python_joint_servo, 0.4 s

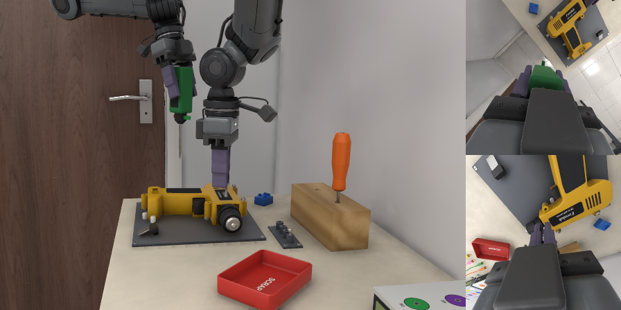R joints 42 25 -100 95 -59 -44 -9, 252 -82 90, 0 0 -100, 34 94 0, 8. L joints -34 38 -11 137 -60 -58 47, 197 172 240, 20 -26 -95, -76 -65 1, 46. Torso joints 703. Base. Camera 126 -878 297, 18 96 -19, 98 -18 2
right.servo_j([0.737, 0.432, -1.741, 1.650, -1.031, -0.776, -0.161])
right.gripper.move(0.008)
left.servo_j([-0.592, 0.655, -0.200, 2.397, -1.047, -1.007, 0.828])
left.gripper.move(0.046)
torso.move(0.703)
base.move(0.000, 0.000, 0.000)

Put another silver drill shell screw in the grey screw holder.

right.servo_j([0.699, 0.498, -1.579, 1.581, -1.053, -0.743, 0.209])
right.gripper.move(0.000)
left.servo_j([-0.590, 0.657, -0.199, 2.400, -1.054, -1.008, 0.836])
left.gripper.move(0.037)
